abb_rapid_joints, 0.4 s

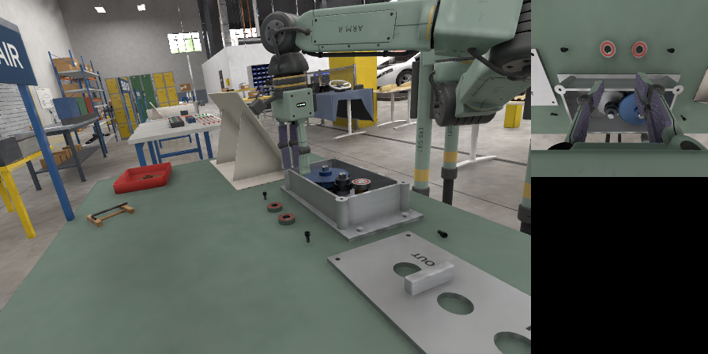R joints -35 109 76 106 67 98 -53, 645 -170 972, -1 0 -100, -37 -93 1, 50. Torso joints 614. Base. Camera 1070 247 1139, -60 -74 -30, -75 65 -12
MoveAbsJ [-34.9,108.9,75.9,105.9,67.2,97.5,-53.0], vmax, fine, tool0;
g_MoveTo 50.2;
Set_torso [613.9];
Set_base [0.0,0.0,0.0];

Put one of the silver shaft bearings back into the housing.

MoveAbsJ [-32.9,105.9,81.3,99.6,72.7,95.5,-46.9], vmax, fine, tool0;
